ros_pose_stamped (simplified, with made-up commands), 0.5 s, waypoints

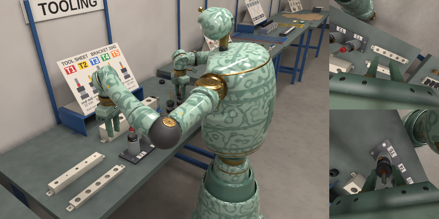R 329 -108 963, 0 0 -100, -84 54 0, 41. L 368 456 1064, 0 0 -100, 0 100 0, 30. Base. Camera -165 1118 1602, 38 -79 -48, -91 -42 -4
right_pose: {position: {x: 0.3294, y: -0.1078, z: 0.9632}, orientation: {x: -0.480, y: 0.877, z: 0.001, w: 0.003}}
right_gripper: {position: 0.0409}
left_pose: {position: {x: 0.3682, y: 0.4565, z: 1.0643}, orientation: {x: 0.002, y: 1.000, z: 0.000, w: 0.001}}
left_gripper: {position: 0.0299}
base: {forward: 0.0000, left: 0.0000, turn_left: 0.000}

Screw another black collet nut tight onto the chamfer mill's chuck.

right_pose: {position: {x: 0.3285, y: -0.1084, z: 0.9624}, orientation: {x: -0.348, y: 0.937, z: 0.000, w: 0.004}}
right_gripper: {position: 0.0517}
left_pose: {position: {x: 0.3678, y: 0.4558, z: 1.0648}, orientation: {x: 0.002, y: 1.000, z: -0.001, w: 0.003}}
base: {forward: 0.0001, left: -0.0001, turn_left: 0.001}
